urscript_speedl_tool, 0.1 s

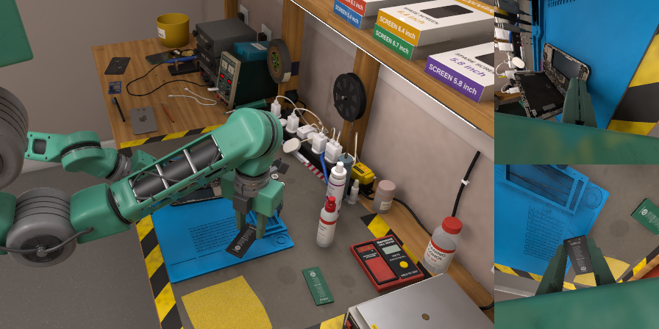R 12 649 589, -1 100 0, 86 1 -51, 35. L -171 700 752, 72 67 19, -65 74 -17, 0. Base. Camera 713, 0 63 78, 100 -1 0

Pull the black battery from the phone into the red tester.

speedl(in_tool([0.001, 0.224, 0.003, -0.01, 0.03, -0.90]), a=5) # right
rq_move(192) # right
speedl(in_tool([0.000, 0.000, 0.000, 0.00, 0.00, 0.00]), a=5) # left
rq_move(255) # left
set_base([0.000, 0.000, 0.00])
